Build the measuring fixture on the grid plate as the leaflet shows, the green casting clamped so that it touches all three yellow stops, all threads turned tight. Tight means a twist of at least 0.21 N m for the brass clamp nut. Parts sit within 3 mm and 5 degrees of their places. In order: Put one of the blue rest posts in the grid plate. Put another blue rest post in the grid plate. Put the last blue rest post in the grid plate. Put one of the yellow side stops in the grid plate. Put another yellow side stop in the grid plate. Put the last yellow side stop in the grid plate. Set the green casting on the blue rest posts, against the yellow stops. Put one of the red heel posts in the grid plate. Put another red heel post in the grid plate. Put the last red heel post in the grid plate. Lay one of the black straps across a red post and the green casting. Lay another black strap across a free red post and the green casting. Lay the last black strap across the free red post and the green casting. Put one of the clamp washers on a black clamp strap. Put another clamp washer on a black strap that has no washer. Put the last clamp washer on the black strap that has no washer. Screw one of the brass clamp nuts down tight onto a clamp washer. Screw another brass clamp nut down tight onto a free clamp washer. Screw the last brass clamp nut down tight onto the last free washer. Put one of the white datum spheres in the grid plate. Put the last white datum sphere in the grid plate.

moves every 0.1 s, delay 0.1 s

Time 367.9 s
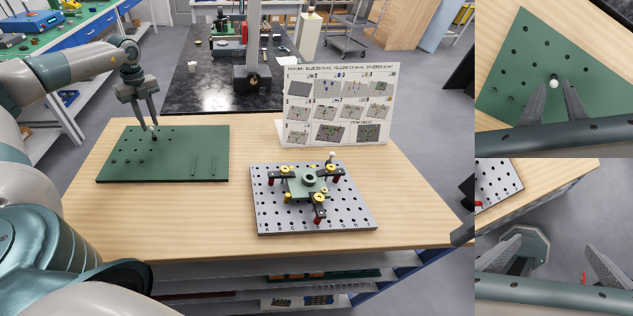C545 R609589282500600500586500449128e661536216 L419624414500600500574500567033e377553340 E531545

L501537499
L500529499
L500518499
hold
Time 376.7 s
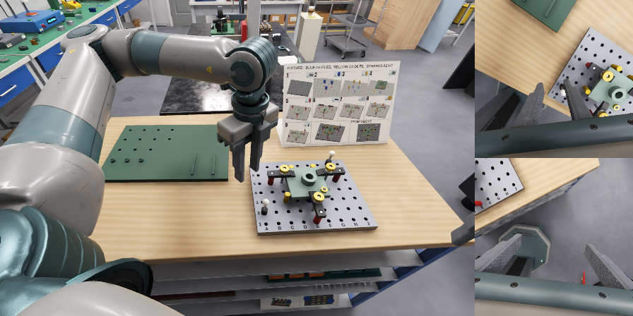C545 R608589281500600500586500449128e660535216 L507602339500600500574500567040e427541367 E531545

hold
hold
hold
hold
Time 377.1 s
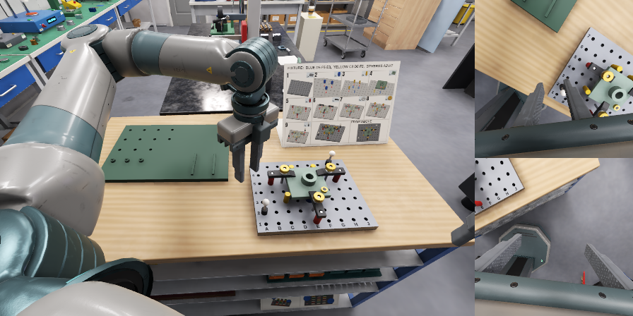C545 R608589281500600500586500449128e660535216 L507602339500600500574500567040e427541367 E531545

hold
hold
hold
hold
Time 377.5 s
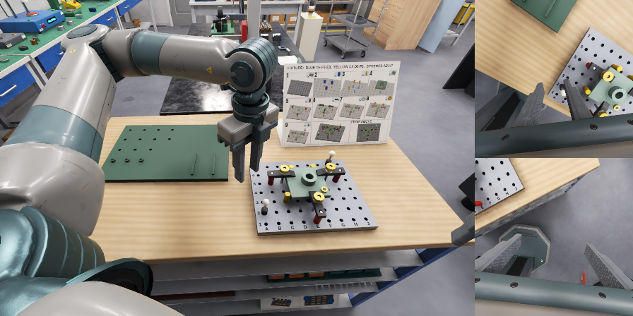C545 R608589281500600500586500449128e660535216 L507602339500600500574500567040e427541367 E531545

done
